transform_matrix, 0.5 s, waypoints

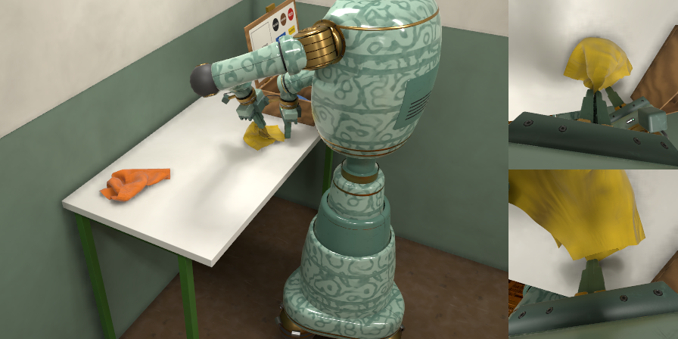R 319 5 13, 0 0 -100, 77 -63 0, 0. L 355 109 88, -15 -39 -91, 20 -91 36, 3. Base. Camera -801 1359 1075, 57 -59 -57, -72 -69 0
right matrix: 0.632 0.775 -0.001 0.319 0.775 -0.632 0.003 0.005 0.002 -0.003 -1.000 0.013; gripper: 0.000
left matrix: 0.967 0.203 -0.151 0.355 0.131 -0.911 -0.390 0.109 -0.217 0.358 -0.908 0.088; gripper: 0.003
base: 0.000 0.000 0.000

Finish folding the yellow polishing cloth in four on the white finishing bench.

right matrix: 0.633 0.774 -0.005 0.318 0.774 -0.633 0.001 0.005 -0.003 -0.005 -1.000 0.009
left matrix: 0.969 0.201 -0.142 0.360 0.134 -0.915 -0.380 0.122 -0.206 0.350 -0.914 0.090; gripper: 0.006
